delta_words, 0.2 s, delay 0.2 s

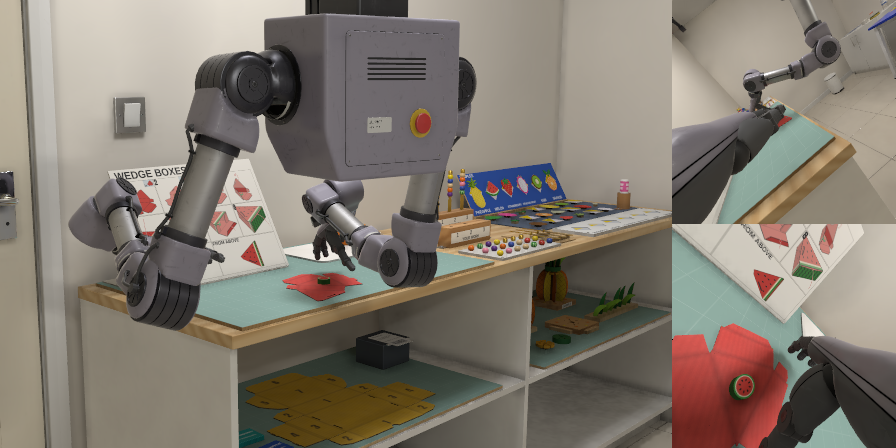R 4 447 2069, 23 97 12, -45 0 89, 96, tips 15 -32 111, 28 124 112, 5 125 113, -18 125 109, -43 118 91. L -301 419 1699, 27 94 21, -74 34 -58, 29, tips 56 -104 74, 30 -143 97, 5 -153 102, -20 -145 98, -44 -122 85. Base. Camera 1297, 0 17 99, 100 0 0

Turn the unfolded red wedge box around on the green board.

R down 20 near 1t500505503i500501500m500500500r501498501l500500500 L right 0i500500500m500499499r500500501l500500500 B500500500
